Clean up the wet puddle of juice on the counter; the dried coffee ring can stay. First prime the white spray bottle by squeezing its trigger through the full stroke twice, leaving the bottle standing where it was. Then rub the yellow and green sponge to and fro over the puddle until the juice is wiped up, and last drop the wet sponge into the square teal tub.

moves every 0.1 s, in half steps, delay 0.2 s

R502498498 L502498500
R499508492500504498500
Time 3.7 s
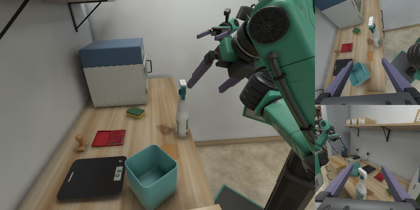C531 R550530450429509431430498572080e632584483 L525546349471577557596526513080e571562292

R494522481503510494500
R486540468505518489500
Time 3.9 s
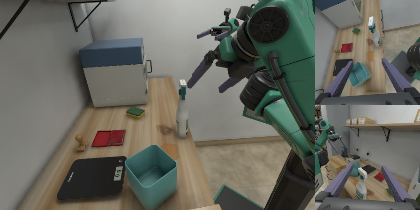C531 R550530449428510431431498572080e632584483 L525546349471577557596526513080e571562292

R479558453506524485500
R476568445506528483500
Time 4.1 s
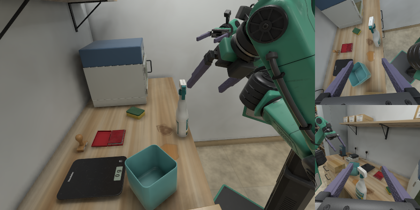C531 R549533447425513435434499575080e634585482 L525546349471577557596526513080e571562292

R476572443506530481500
R476574443507532479500 L502500498
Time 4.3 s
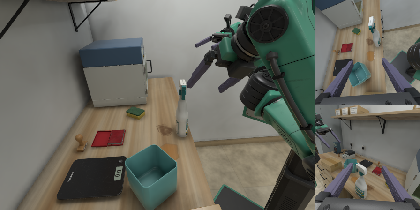C531 R546541441420519443442502581080e637585482 L525546349471577557596526513080e571562292

R474574443507532479500e480472516
R474574443507532479500e446478514
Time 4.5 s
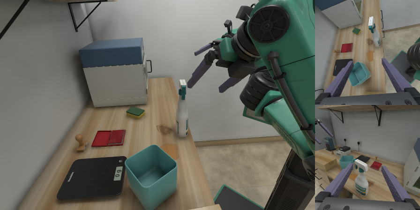C531 R543549435416526453452504588080e641584483 L525546349471577557596526513080e571562292

R476574445509530479500e417484506
R476574447509532479500e394490496
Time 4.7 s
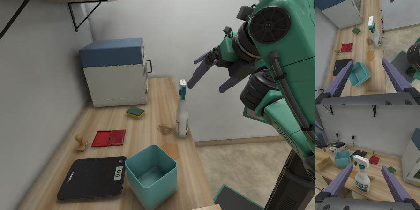C531 R540557429413534464463505593080e639580484 L526546349471577557596526513080e571562292

R478572445507532479500
R480568445506532481500
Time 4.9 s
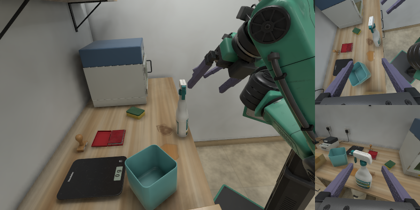C531 R537565423413541475474504597080e631579485 L525546349471577557595526514080e571562292

R482566448508530481500
R487554458508524485500e405474455
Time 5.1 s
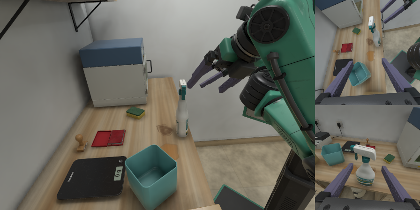C531 R534573417413548486486504599080e618578483 L525546349471577557596526514080e571562293

R493536473505516489500e437462470
R499518488503510492500e465472488
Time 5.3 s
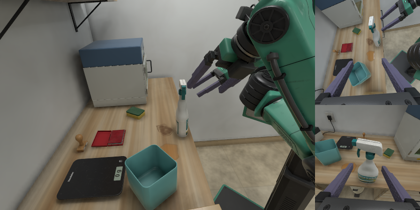C531 R532580411416554497497502600080e605578477 L525546349471577557596526514080e571562293

Re485488492
R504500500
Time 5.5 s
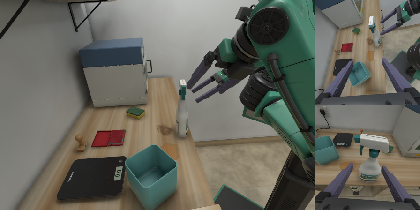C531 R531583409418557502502500600080e598574474 L525546348471577557596526514080e571562293

hold
hold
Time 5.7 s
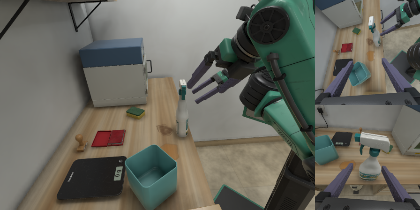C531 R531583409418557503504500600080e596572473 L525546349471577557596526514080e571562292

hold
hold
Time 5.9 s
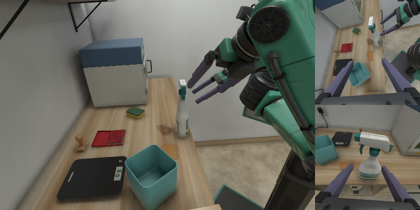C531 R531584409418557503503500600080e596572473 L525546349471577557596526513080e571562292

R504498500
hold
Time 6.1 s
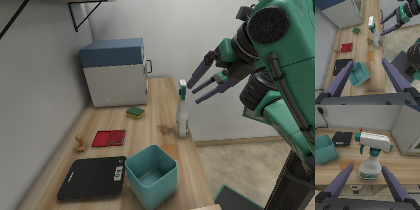C531 R531584408418558503503500600080e596572473 L525546349471577557596526513080e571562292

hold
R500498502
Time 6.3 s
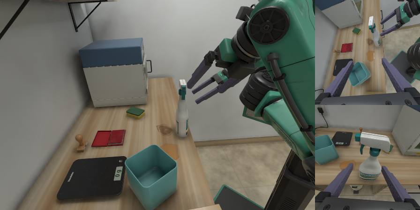C531 R531584408418558503503500600080e596572473 L525546349471577557596526513080e571562292

R489500505
R475502507
